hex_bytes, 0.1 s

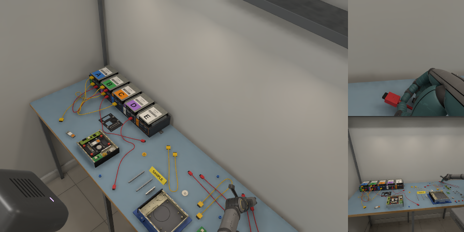R 462 1178 619, 1 87 49, 100 -4 5, 0, tips 15 30 91, 16 42 92, 5 37 55. Base. Camera 1203, 7 72 70, 99 -10 0

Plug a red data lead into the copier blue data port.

80F8057D0824810815FFF800800800800800800800800800800800800
